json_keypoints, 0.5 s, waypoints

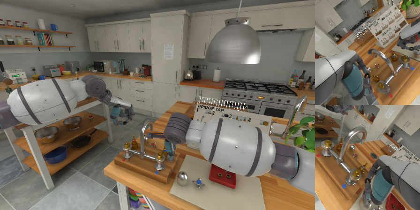R 673 186 147, 0 0 -100, 96 29 0, 5, tips 24 39 133, 27 75 135, 9 55 81. L 689 449 253, 0 0 -100, -94 33 0, 6, tips 24 -39 133, 27 -76 135, 9 -55 81. Base. Head 23 22. Camera 166 37 619, 85 36 -38, 39 -92 0
{"right": {"points": [673.2, 186.1, 267.4, 661.3, 182.3, 147.4, 685.6, 189.7, 147.4], "thumb": [23.9, 39.0, 133.3], "index": [26.9, 74.7, 134.8], "middle": [8.8, 55.0, 81.3]}, "left": {"points": [688.8, 449.3, 372.8, 676.3, 453.4, 252.8, 701.2, 444.7, 252.8], "thumb": [24.2, -38.5, 132.7], "index": [27.1, -75.5, 134.8], "middle": [8.8, -55.0, 81.3]}, "base": [0.0, 0.0, 0.000], "head": [0.402, 0.386]}

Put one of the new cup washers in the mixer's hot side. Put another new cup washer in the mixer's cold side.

{"right": {"points": [682.7, 232.4, 274.7, 673.0, 229.3, 154.7, 692.0, 235.4, 154.7], "thumb": [23.9, 42.1, 132.1], "index": [27.5, 71.3, 133.4], "middle": [8.8, 54.9, 81.5]}, "left": {"points": [688.4, 448.5, 293.8, 678.9, 452.1, 173.8, 697.5, 444.9, 173.8], "thumb": [24.8, -41.3, 131.8], "index": [27.5, -72.9, 133.7], "middle": [8.8, -55.1, 81.3]}, "base": [0.1, 0.0, 0.000], "head": [0.400, 0.386]}
